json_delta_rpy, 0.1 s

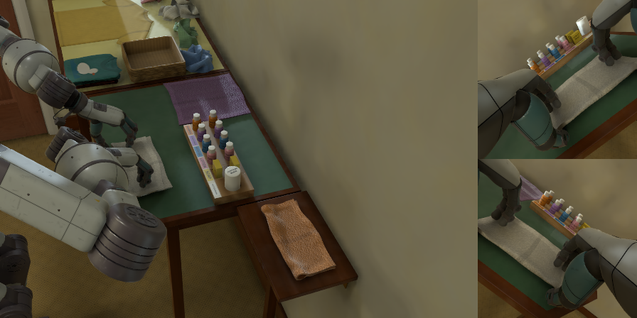R 469 -25 35, 13 0 -99, 98 14 12, 49, tips 21 23 153, 30 92 154, 6 92 154. L 466 160 33, 13 -1 -99, -98 14 -13, 49, tips 21 -23 153, 30 -92 154, 6 -92 154. Base. Camera 379 -1128 1134, 26 68 -68, 94 -33 3

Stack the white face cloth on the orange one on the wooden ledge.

{"right": {"position": {"x": 0.4, "y": 0.0, "z": 0.2}, "rotation": {"roll": -0.1, "pitch": 0.5, "yaw": 0.5}}, "left": {"position": {"x": 0.3, "y": -0.5, "z": -0.2}, "rotation": {"roll": 0.2, "pitch": 0.9, "yaw": 0.0}}}
